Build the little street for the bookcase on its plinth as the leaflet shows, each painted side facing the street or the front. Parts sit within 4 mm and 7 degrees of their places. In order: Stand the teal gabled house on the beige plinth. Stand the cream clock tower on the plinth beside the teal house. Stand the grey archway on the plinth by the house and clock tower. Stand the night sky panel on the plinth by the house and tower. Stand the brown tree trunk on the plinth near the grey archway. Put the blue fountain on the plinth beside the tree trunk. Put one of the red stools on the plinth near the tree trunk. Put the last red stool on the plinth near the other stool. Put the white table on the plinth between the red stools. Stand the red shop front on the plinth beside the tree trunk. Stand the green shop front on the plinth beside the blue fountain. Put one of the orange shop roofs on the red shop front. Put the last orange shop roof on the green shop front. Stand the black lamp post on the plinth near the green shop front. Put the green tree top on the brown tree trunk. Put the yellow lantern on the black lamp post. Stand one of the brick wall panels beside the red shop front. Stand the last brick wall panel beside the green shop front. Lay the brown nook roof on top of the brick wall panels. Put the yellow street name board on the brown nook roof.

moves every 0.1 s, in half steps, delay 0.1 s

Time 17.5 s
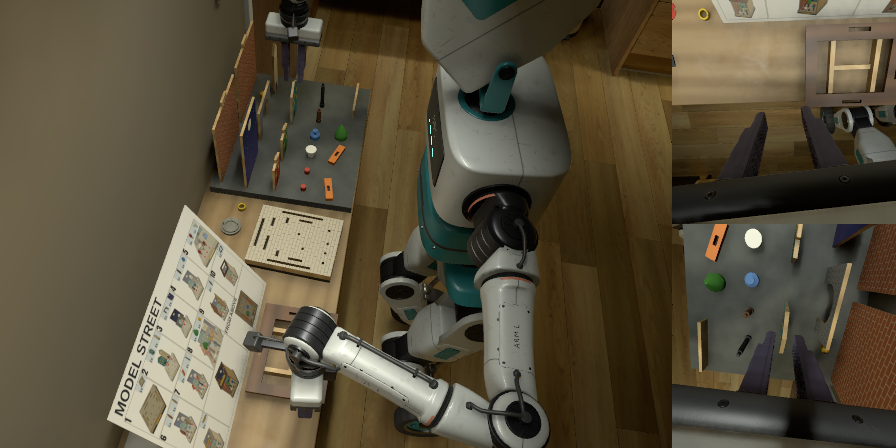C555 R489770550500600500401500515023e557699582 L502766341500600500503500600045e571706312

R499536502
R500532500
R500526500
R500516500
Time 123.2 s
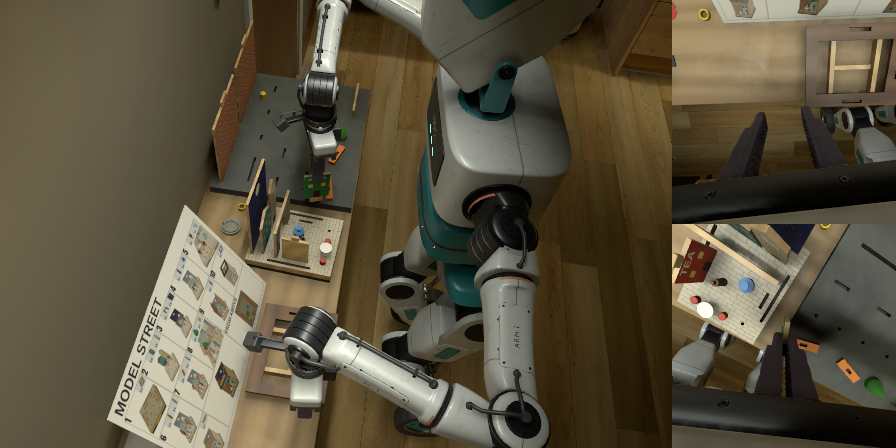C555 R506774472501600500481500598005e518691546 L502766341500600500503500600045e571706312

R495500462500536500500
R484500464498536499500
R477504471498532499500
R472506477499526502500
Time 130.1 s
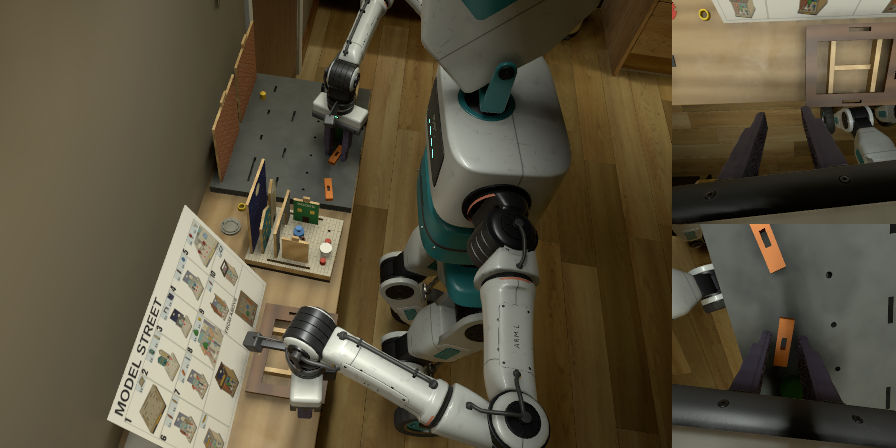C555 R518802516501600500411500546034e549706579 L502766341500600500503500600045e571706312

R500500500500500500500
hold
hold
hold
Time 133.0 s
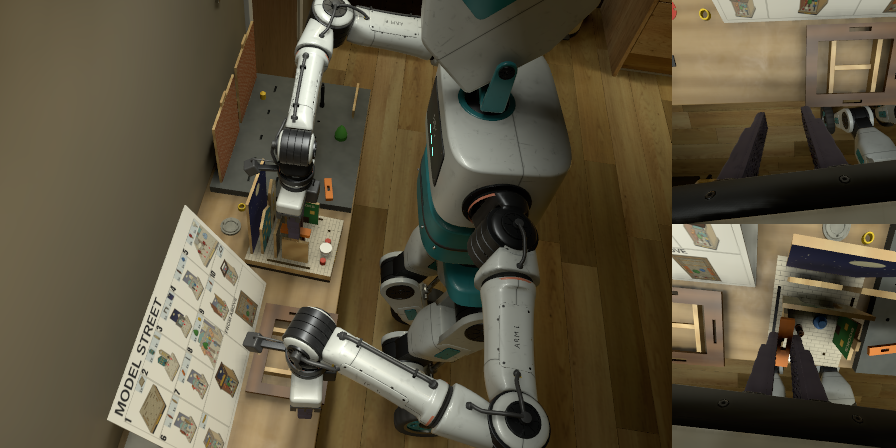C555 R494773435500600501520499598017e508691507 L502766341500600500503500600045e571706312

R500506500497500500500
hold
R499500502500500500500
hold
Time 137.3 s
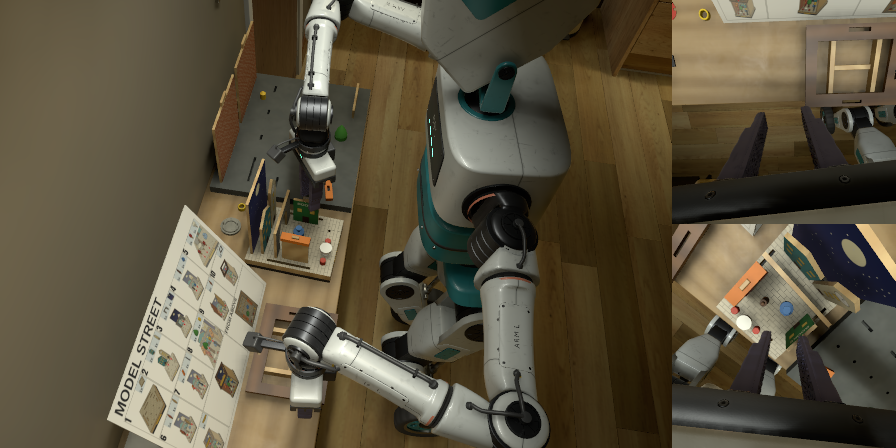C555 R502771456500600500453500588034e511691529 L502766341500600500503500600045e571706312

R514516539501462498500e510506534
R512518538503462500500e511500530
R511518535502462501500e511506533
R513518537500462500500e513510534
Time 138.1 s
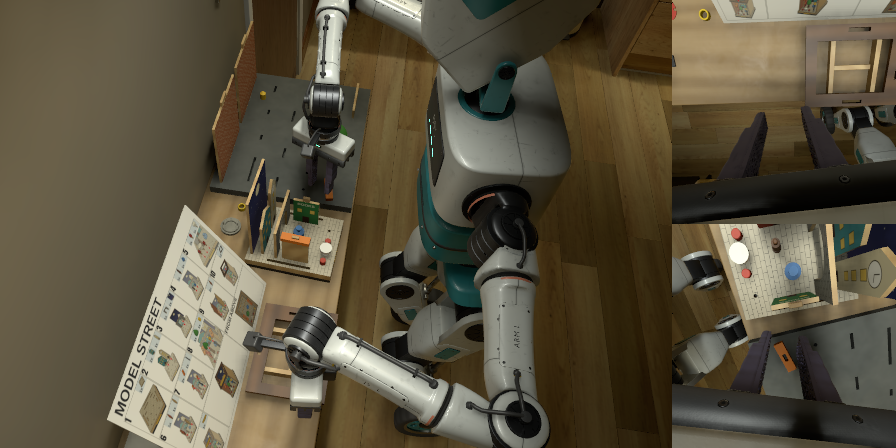C555 R508779472500600500412500548034e516695545 L502766341500600500503500600045e571706312

R511526535500462500500
R511526535500462500500
R513526534501462498500
R511528533502464501500
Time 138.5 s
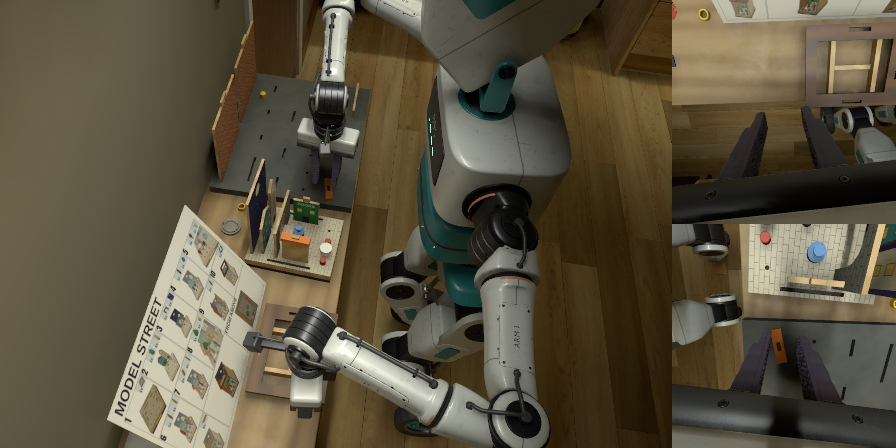C555 R511785480500600500402500522034e520699552 L502766341500600500503500600045e571706312

R509534531502468501500
R508540526500472500500
R506540516500482500500
R503532507500492500500
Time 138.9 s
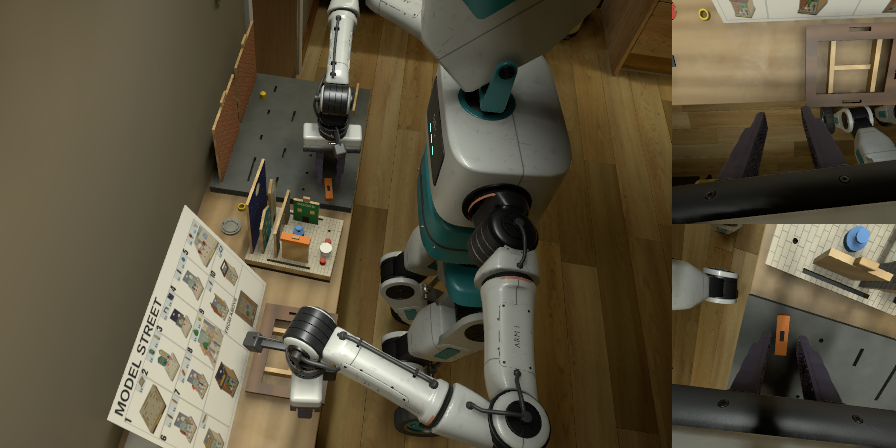C555 R513792486500600500400500497034e523703557 L502766341500600500503500600045e571706312

R500518503
R500506500
hold
hold
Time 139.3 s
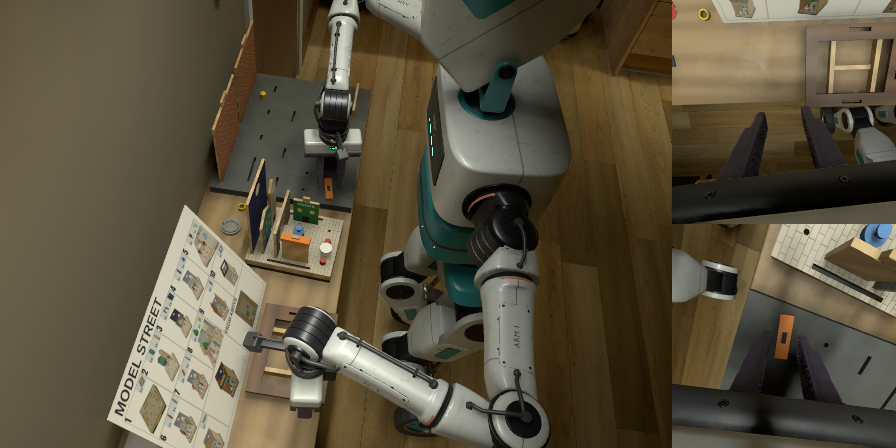C555 R513797487500600500400500493034e523705558 L502766341500600500503500600045e571706312

R500510500
R500520497
R500522497e495506494
R500518500e495504494
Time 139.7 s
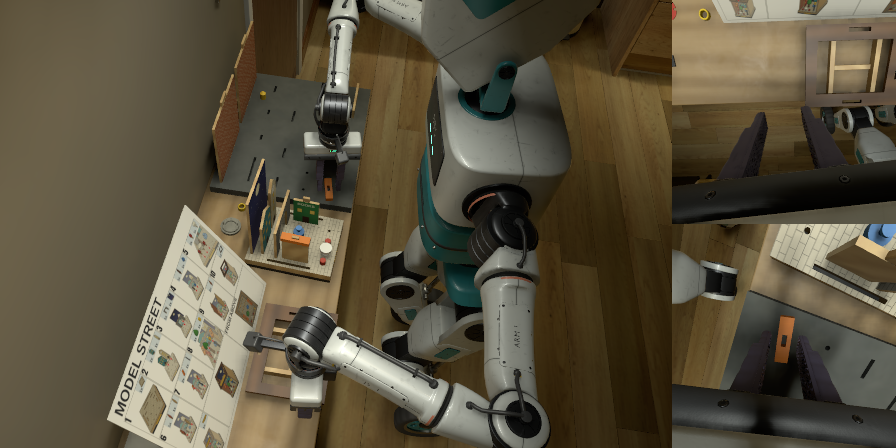C555 R513800487500600500400500493034e523706557 L502766341500600500503500600045e571706312

R500510500
hold
hold
R500500500501500498475
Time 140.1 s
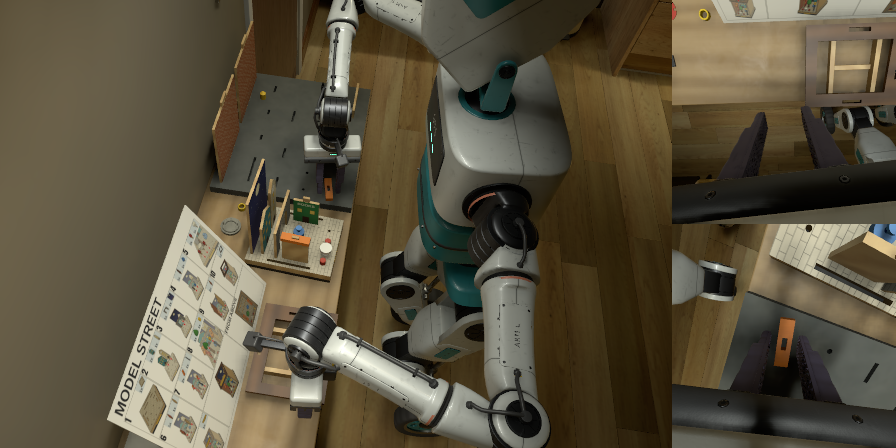C555 R513802487500600500400500493034e522707557 L502766341500600500503500600045e571706312

hold
R500500500500500500500
hold
hold
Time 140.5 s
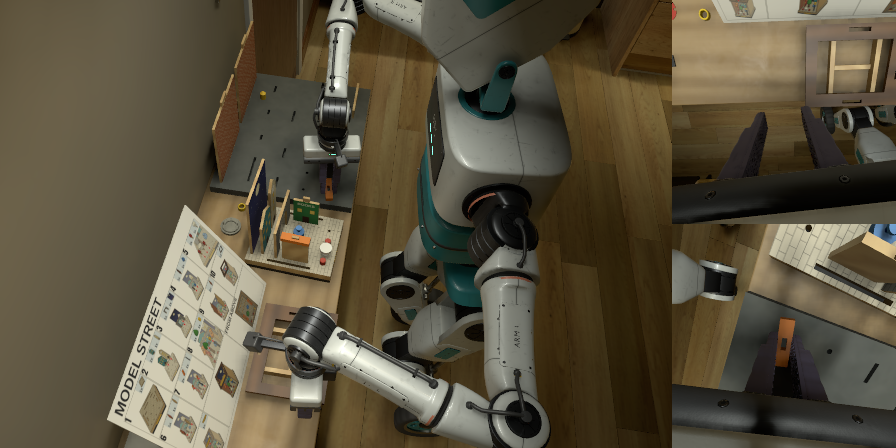C555 R513802487500600501400500493017e522707556 L502766341500600500503500600045e571706312

hold
R498482499500504500500
R497464498500508500500
R496462492500518500500
R495468489500530500500
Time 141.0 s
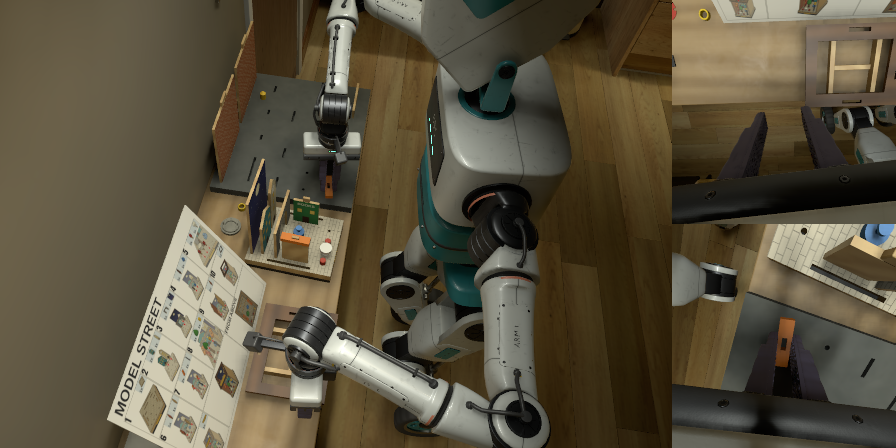C555 R513798487500600500400500496017e522705557 L502766341500600500503500600045e571706312

R493472485500536500500
R493476485500536500500
R492476487500536500500
R492476487500536500500e494482488
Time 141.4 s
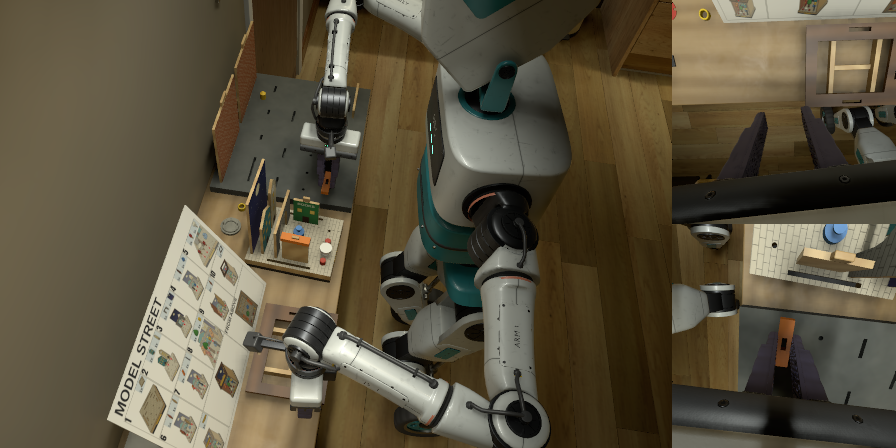C555 R512791484500600500402500521017e521703555 L502766341500600500503500600045e571706312

R492476487500536500500
R493476485501538498500
R493476485500538497500
R493476485500536500500
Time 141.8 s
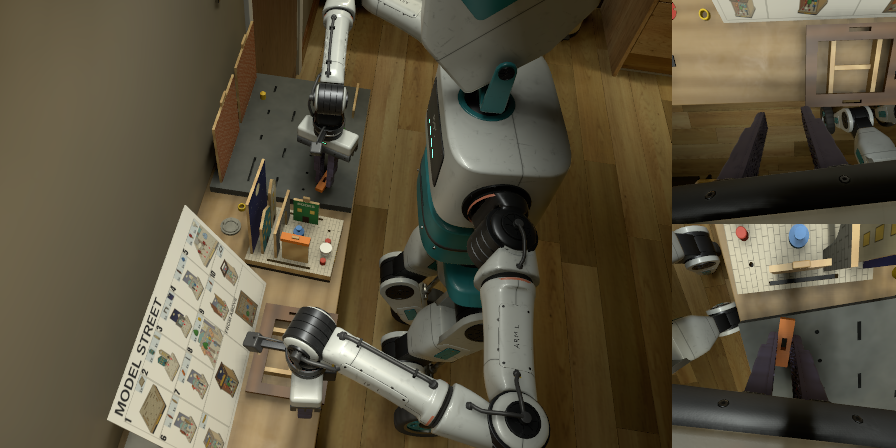C555 R510786481500600501412500547017e520700553 L502766341500600500503500600045e571706312

R492478487500536500500
R493478485500536500500
R492478484500536500500
R492480484500536500500
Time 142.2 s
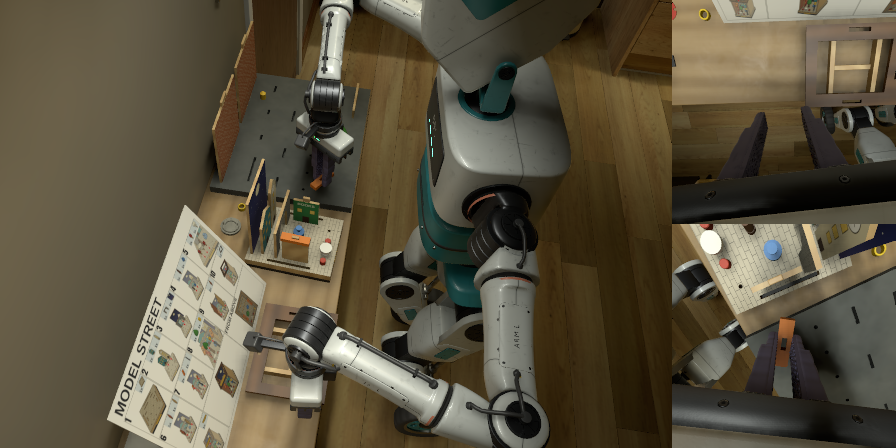C555 R508781478501600500428500570017e519698550 L502766341500600500503500600045e571706312

R492480484500536500500
R493482483500536500500e493484483
R491484481500536500500e493482483
R490484480500536500500
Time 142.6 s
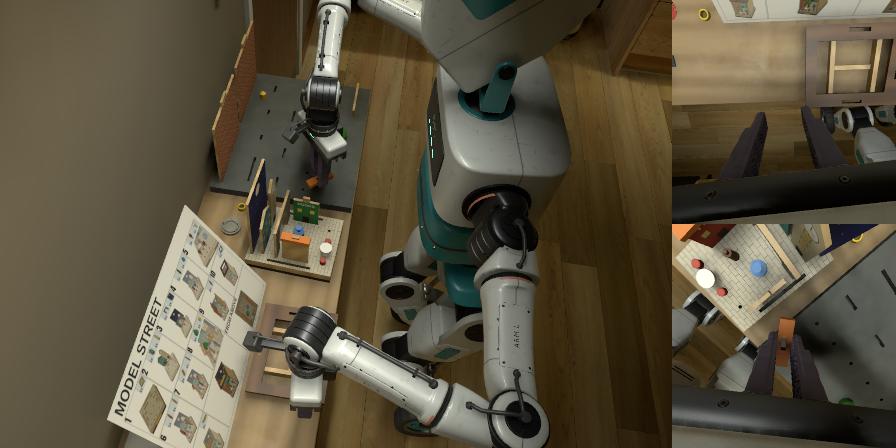C555 R507777474501600501450500587017e517695547 L502766341500600500503500600045e571706312

R490486480500536500500
R488488479499538502500
R489490477499538502500
R488492476500536500500
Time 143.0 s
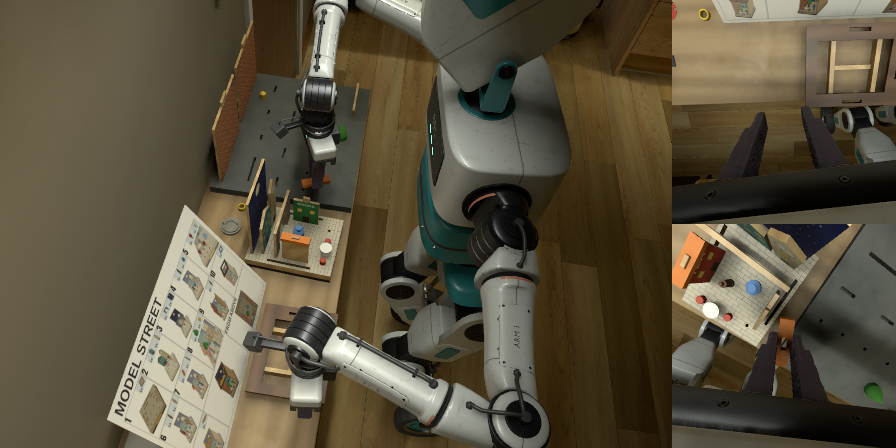C555 R504774470501600500477500597017e515693543 L502766341500600500503500600045e571706312

R486494475500536500500
R486496475500536500500
R489498477500532500500
R491502481500526500500
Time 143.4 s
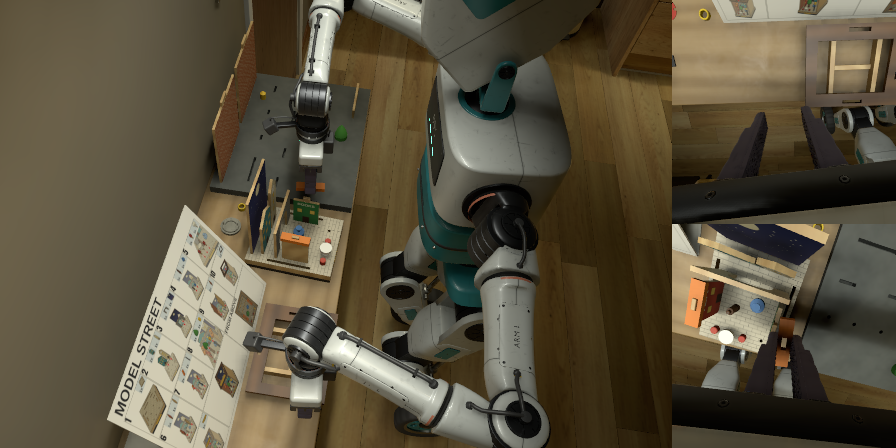C555 R501772465501600500505500600017e513692538 L502766341500600500503500600045e571706312

R494510488497518500500e497500488
R497516493497510500500
R498510496499504502500
R500504500500502500500
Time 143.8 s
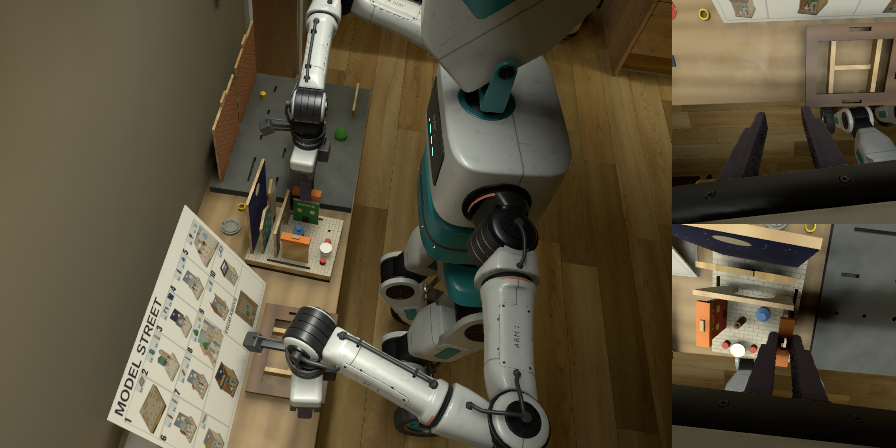C555 R500774462501600499519500598017e512693535 L502766341500600500503500600045e571706312

hold
hold
hold
R498504499503500500500
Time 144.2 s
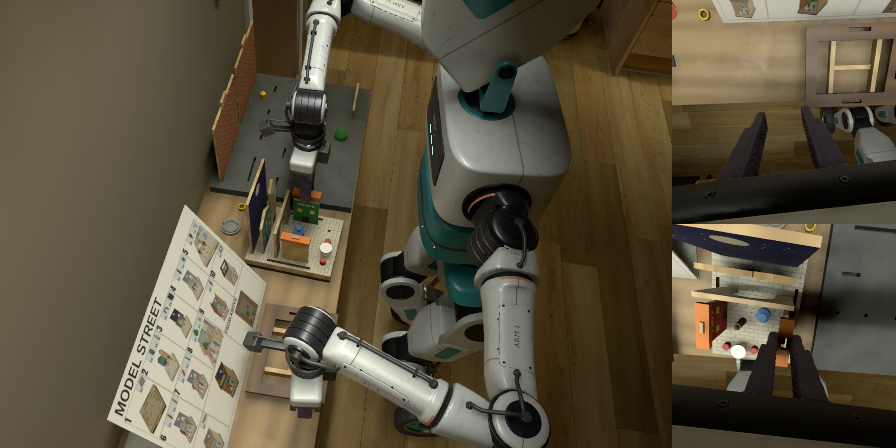C555 R500774462501600499520500598017e512693535 L502766341500600500503500600045e571706312

R498508499
R500512500
R500512500
R500510500
